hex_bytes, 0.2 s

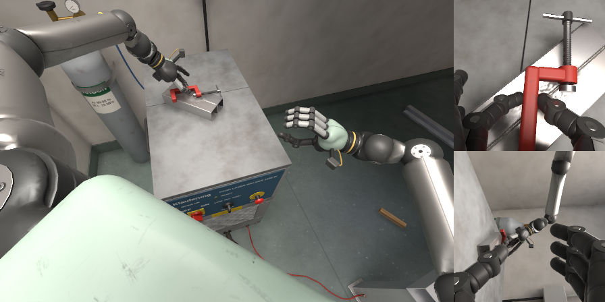R 164 401 348, -96 -6 27, 5 -100 -4, 49, tips 0 -34 145, 23 33 147, 0 33 147, -23 32 147. L -167 520 672, 50 85 18, 33 0 -94, 11, tips 0 16 144, 23 -78 145, 0 -13 146, -23 -85 142. Camera 594, 0 83 56, 100 0 0

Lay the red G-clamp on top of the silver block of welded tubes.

8008008008008008009A98008008008008008008008008008008008007E6803835800800800FF4800800800800800800800800800800800800
